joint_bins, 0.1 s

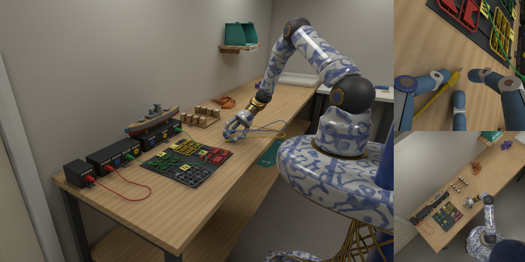R joints 41 55 3 104 -118 -53 88, 500 -118 24, 37 65 -67, 92 -15 36, 29, tips 0 -23 146, 19 11 146, -20 12 146. Torso joints 576. Base. Camera 49 826 514, 51 -76 -41, -83 -55 0

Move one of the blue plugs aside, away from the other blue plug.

129 123 126 128 126 124 132 54 128 128 128 128 128 128 128 128 128 128 128 128 128
